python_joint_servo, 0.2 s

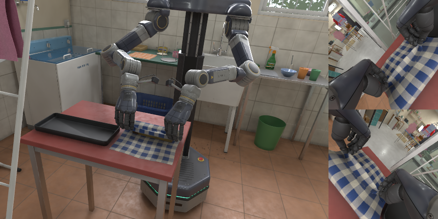R joints 49 55 -82 81 39 -57 26, 591 -213 58, -1 0 -100, 99 14 0, 0, tips 14 39 124, 22 52 126, 3 52 126, -13 53 123, -30 54 111. L joints 4 58 -67 57 38 -54 22, 621 -48 58, 0 0 -100, -88 47 0, 0, tips 15 -35 123, 20 -49 125, 4 -47 124, -13 -51 122, -28 -52 110. Torso joints 603. Base. Camera 1334 -28 501, -90 -7 -43, -12 99 9
right.servo_j([0.852, 0.956, -1.432, 1.422, 0.681, -1.002, 0.448])
right.gripper.move(0.000)
right.move_thumb(0.014, 0.039, 0.124)
right.move_index(0.022, 0.052, 0.126)
right.move_middle(0.003, 0.052, 0.126)
right.move_ring(-0.013, 0.053, 0.123)
right.move_little(-0.030, 0.054, 0.111)
left.servo_j([0.074, 1.008, -1.161, 0.994, 0.661, -0.949, 0.386])
left.gripper.move(0.000)
left.move_thumb(0.015, -0.035, 0.123)
left.move_index(0.020, -0.049, 0.125)
left.move_middle(0.004, -0.047, 0.124)
left.move_ring(-0.013, -0.051, 0.122)
left.move_little(-0.028, -0.052, 0.110)
torso.move(0.603)
base.move(0.000, 0.000, 0.000)

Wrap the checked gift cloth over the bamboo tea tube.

right.servo_j([0.840, 0.954, -1.428, 1.396, 0.679, -0.984, 0.441])
right.gripper.move(0.069)
right.move_thumb(0.015, 0.001, 0.124)
right.move_index(0.021, 0.090, 0.126)
right.move_middle(0.004, 0.091, 0.126)
right.move_ring(-0.013, 0.091, 0.123)
right.move_little(-0.029, 0.090, 0.109)
left.servo_j([0.061, 1.009, -1.157, 0.963, 0.663, -0.927, 0.376])
left.gripper.move(0.033)
left.move_thumb(0.015, -0.020, 0.124)
left.move_index(0.021, -0.071, 0.126)
left.move_middle(0.004, -0.071, 0.126)
left.move_ring(-0.013, -0.072, 0.122)
left.move_little(-0.028, -0.074, 0.110)
